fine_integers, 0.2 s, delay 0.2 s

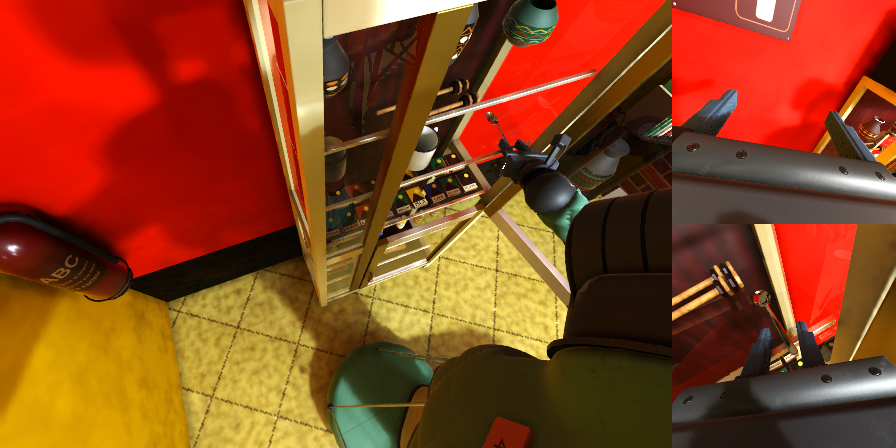R 100 -706 1106, 34 -85 -39, -93 -37 0, 31. L 808 95 1587, 45 -89 -7, -89 -46 5, 110. Camera 313 -54 1743, 15 -38 -91, -91 -41 2
10027,-70628,110648,18252,-12408,12096,3101,80750,9469,158716,16232,-9366,14641,11000

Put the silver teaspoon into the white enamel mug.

9960,-70533,110410,18418,-12464,11889,1,80754,9652,158714,16226,-9373,14653,11000
